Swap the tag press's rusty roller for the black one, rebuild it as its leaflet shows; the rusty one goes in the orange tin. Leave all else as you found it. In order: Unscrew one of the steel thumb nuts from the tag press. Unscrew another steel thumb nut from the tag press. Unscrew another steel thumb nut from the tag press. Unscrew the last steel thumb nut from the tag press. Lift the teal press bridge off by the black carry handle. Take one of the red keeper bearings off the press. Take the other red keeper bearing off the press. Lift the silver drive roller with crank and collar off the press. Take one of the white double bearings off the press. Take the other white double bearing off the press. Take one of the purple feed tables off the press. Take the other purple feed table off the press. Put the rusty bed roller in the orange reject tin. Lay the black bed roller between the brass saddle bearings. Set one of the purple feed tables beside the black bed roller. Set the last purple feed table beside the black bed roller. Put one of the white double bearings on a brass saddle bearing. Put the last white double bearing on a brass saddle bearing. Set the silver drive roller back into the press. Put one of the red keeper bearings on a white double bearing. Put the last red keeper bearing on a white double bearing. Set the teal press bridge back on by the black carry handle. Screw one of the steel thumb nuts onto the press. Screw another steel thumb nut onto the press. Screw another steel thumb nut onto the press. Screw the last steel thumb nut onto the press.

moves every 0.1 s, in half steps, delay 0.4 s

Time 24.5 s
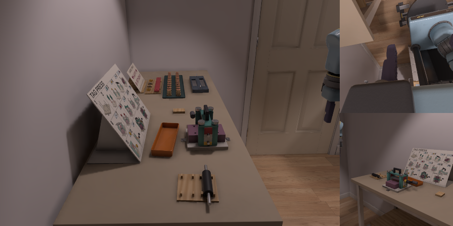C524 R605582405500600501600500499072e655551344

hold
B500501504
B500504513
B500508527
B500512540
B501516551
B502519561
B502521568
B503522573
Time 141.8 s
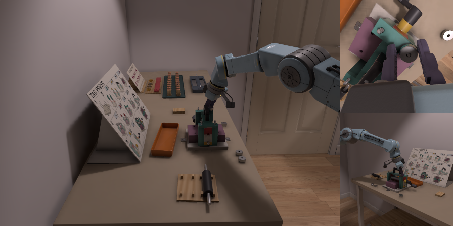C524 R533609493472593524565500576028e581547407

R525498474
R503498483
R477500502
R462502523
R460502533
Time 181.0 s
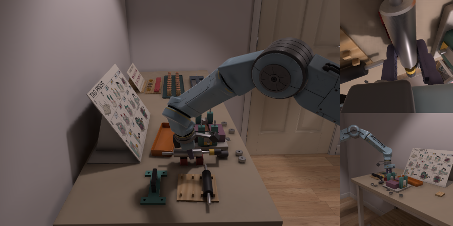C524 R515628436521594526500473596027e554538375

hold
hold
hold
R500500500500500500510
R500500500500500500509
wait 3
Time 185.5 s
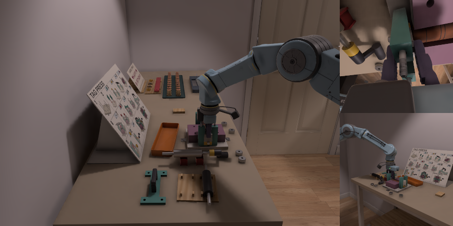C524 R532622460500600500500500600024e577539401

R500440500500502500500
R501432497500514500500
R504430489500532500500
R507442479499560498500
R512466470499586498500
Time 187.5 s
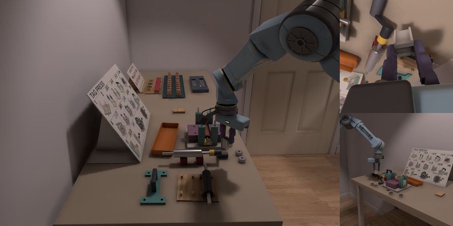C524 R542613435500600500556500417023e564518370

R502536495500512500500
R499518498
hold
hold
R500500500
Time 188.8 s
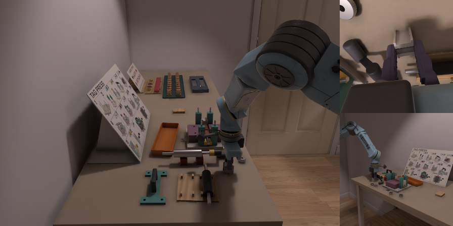C524 R544631429500600500500500400023e553530365

hold
R500502504
R501498506
R500482504
R499460503500498500500
R497446512501482497500
R496440529501460493500
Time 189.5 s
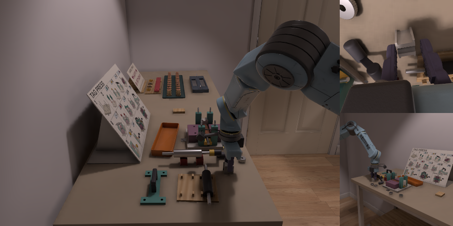C524 R544631429500600500500500400033e553530366

R494436547503432488500
R490434561507410483500
R489438568511400481500
R488446571514400484500
R488452571518398487500
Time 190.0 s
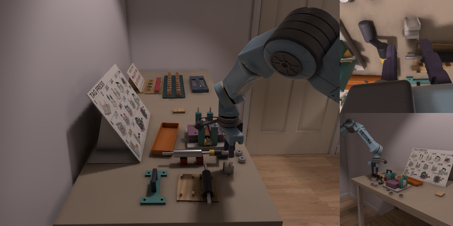C524 R544618434504600501521500402033e556525366

R488458571520396490500
R486462571522396496500
R486468571522400500500
R486474567522404505500
R487482560520408508500
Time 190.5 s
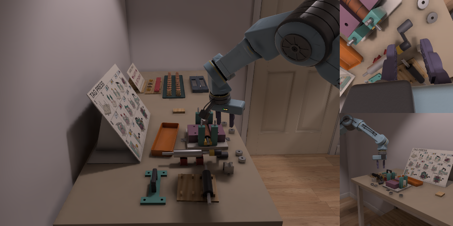C524 R541603452509597522592500461033e563521372

R488490557517412512500
R488496553513420514500
R488500548511424514500
R488510548511424517500
R491520549509426518500
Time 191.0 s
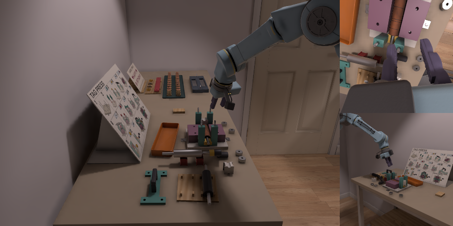C524 R537596470479591536587500550033e580515385

R491534545506434517500
R493548537503444514500
R493560528500454513500
R496576520501468511500
R499582512501480506500
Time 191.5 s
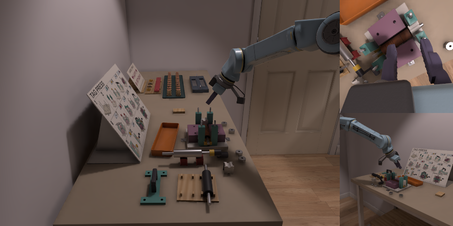C524 R534598484448584519533499594033e603528409

R500568504499490503500
R498548501
R499526503
R499510507500502500467
hold
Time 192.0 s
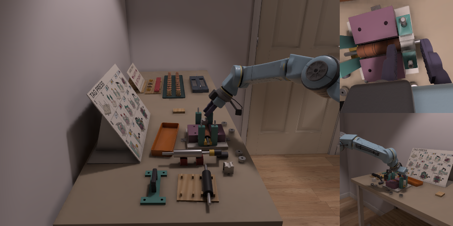C524 R533615490439579501501499600033e604556421

hold
R500500500
hold
hold
hold
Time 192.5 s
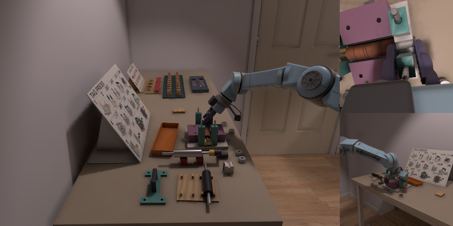C524 R533621491439579500500500600024e603563421

hold
R500484500
R500466500
R500452500
R500448500
R500446500
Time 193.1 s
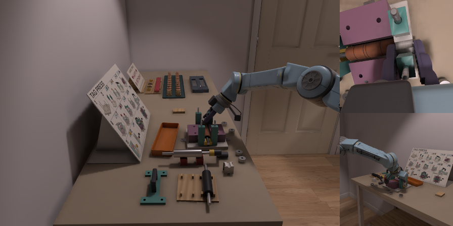C524 R533621491439579500501500600023e603563421

R500446500500498500500
R500448500
R502454499
R515466486
R531482472
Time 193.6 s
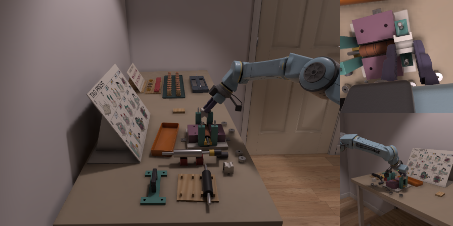C524 R533609491439579500501500600023e603557420

R544500458
R550514451
R551520450
R560534442
R570550434
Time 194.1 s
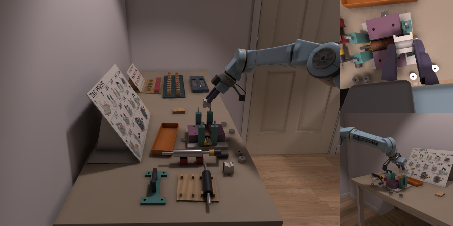C524 R536599488439579500500500600023e608545419

R569566435
R561580439498500501500
R543586457
R527586473500500500500
R512564488
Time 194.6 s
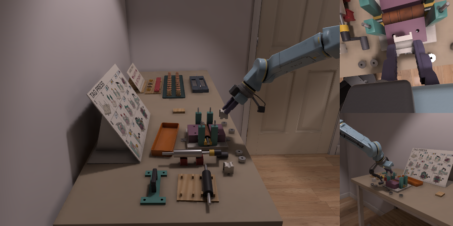C524 R550606475439579500500500600023e627530415

R505540496
R502516499
R500506500
hold
hold
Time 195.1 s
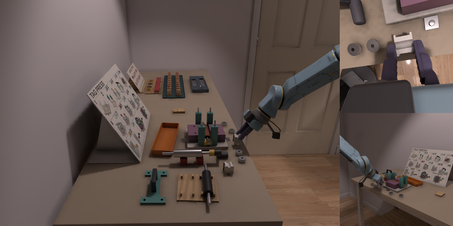C524 R562628463438579500500500600023e639537419

R500502500
R500506500
R500510500
R500500500
hold
hold
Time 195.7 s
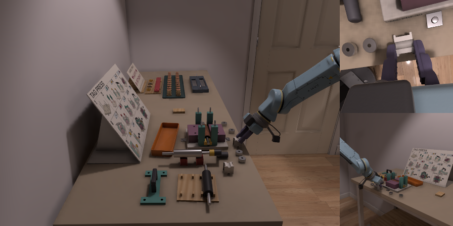C524 R563631463438579500500500600023e639538419

hold
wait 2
R500500500500500500510
R500500500500502500509
hold
R500500500500500500500
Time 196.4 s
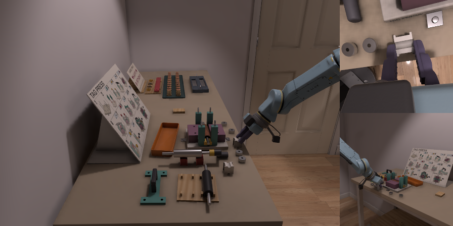C524 R563631462438579500500500600023e639538419

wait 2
R499498498
R500494496
R500480496
R499464498500502500531
R489454505499516494500
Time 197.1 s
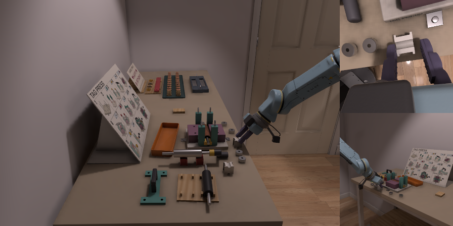C524 R563631462438579500501500600033e639538419

R481454511497530486500
R471466514495542480500
R469480518494550478500
R467486518494554478500
R465488519491556478500e375476454
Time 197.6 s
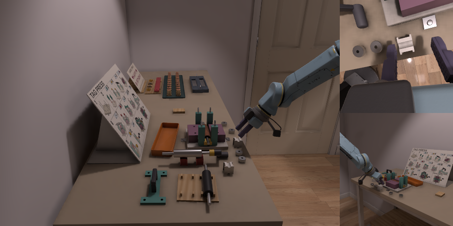C524 R561623463441581505509500600054e637532417

R466492521488558479500e384496459
R466496521485560478500e387516464
R460502522481568478500e382540468
R456504524476574478500
R457506521476568483500
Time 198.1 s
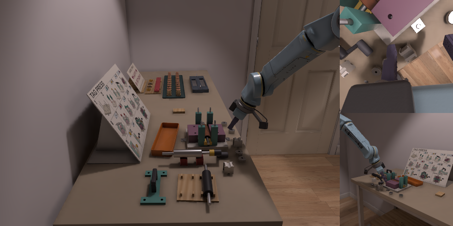C524 R554617467461590521550501587064e608519405

R464508518479558488500
R469512518480552490500
R469518515481548494500
R475524512483540497500
R487526509488526499500
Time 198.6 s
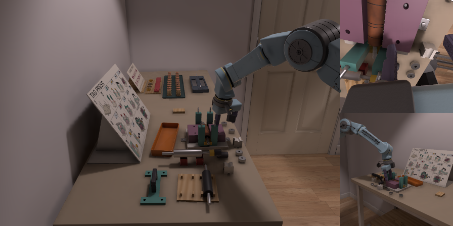C524 R542617473493598517594501535064e580531399

R495526504496510500500
R500518500
R500514500
hold
R500504500
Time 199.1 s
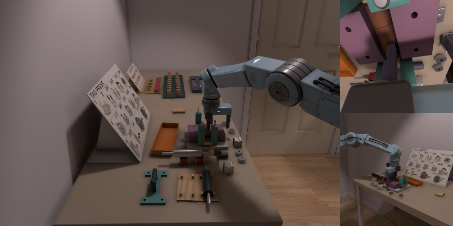C524 R536622477501600504600499500064e574554404

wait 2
R504506500
R509506500500500500460
R506506499500500500460
R502504499500500500460
R502504499499500498460
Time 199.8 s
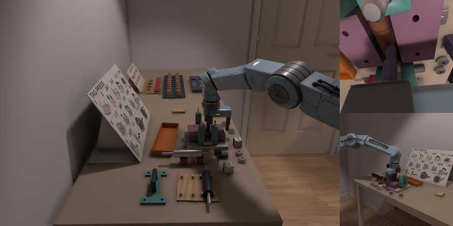C524 R536624477500600504600500500064e574556405

R502504499499500498490
R502504499500500500490
R502504499500500500490
hold
hold
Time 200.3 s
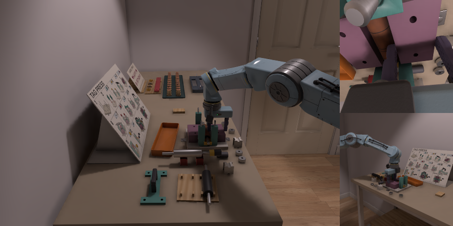C524 R537624477500600504600500500053e574555405

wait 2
R503502501
R501496502
R501478502
R500460500
R502444499
R500438500
R498434501
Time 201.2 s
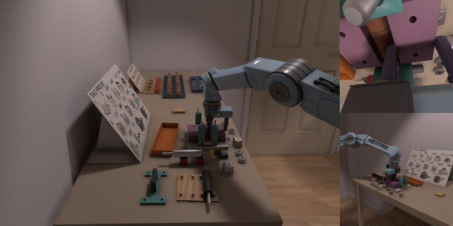C524 R537624477500600504600500500052e574555405

R500436500
R500440500
R501442497
R500452482
R501462462
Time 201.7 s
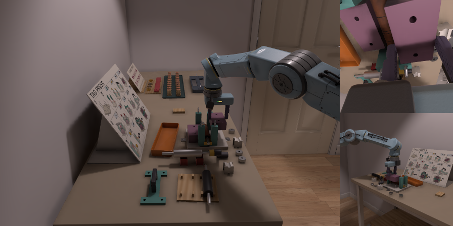C524 R537610477500600504600500500052e575549404

R501478444
R503494434
R503502425
R503506410
R504514398
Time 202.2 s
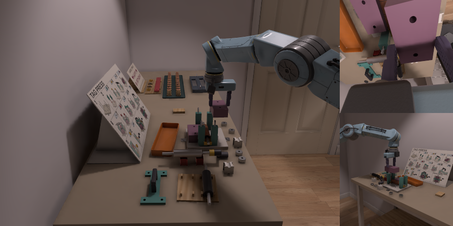C524 R537596472500600504600500500052e576538399

R505522393
R506528395499500498500
R505532395
R505536395
R506542399
